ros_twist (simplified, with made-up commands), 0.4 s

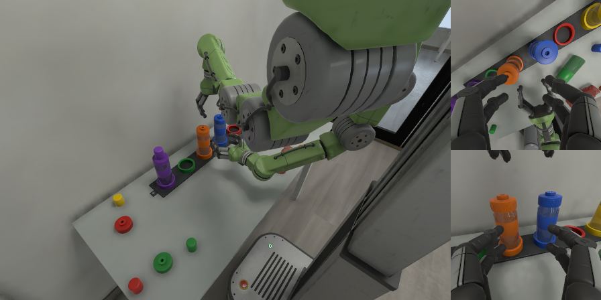R 480 -95 862, 95 -21 -21, -22 -98 1, 72, tips 18 -44 147, 18 44 147, -18 44 147, -18 -44 147. L 548 -107 992, 0 -1 -100, -53 -85 1, 62, tips 19 39 146, 18 -39 146, -18 -39 146, -18 38 146. Base. Camera 17 468 1507, 45 -57 -69, -77 -64 2

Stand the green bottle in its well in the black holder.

right_twist: {linear: {x: -0.001, y: -0.013, z: -0.002}, angular: {x: 0.19, y: 0.02, z: -0.04}}
right_gripper: {position: 0.072}
right_thumb: {thumb_x: 0.000, thumb_y: 0.000, thumb_z: 0.000}
right_index: {index_x: 0.000, index_y: 0.000, index_z: 0.000}
right_middle: {middle_x: 0.000, middle_y: 0.000, middle_z: 0.000}
right_ring: {ring_x: 0.000, ring_y: 0.000, ring_z: 0.000}
left_twist: {linear: {x: 0.002, y: -0.007, z: -0.002}, angular: {x: 0.01, y: 0.00, z: 0.00}}
left_gripper: {position: 0.062}
left_thumb: {thumb_x: 0.000, thumb_y: 0.000, thumb_z: 0.000}
left_index: {index_x: 0.000, index_y: 0.000, index_z: 0.000}
left_middle: {middle_x: 0.000, middle_y: 0.000, middle_z: 0.000}
left_ring: {ring_x: 0.000, ring_y: 0.000, ring_z: 0.000}
cmd_vel: {linear: {x: 0.001, y: -0.001}, angular: {z: -0.002}}
